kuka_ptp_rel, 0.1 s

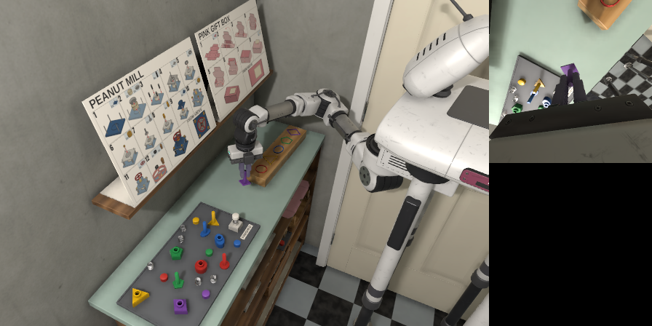R joints 37 96 -78 115 -80 98 -68, 647 152 150, 0 0 -100, -55 -84 0, 11. Torso joints 613. Base. Camera 43 928 1015, 47 -61 -64, -78 -62 1

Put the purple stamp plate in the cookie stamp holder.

PTP_REL {A1 3.69, A2 1.37, A3 -0.76, A4 0.48, A5 0.79, A6 -1.27, A7 -2.60}
GRIP(0.0)
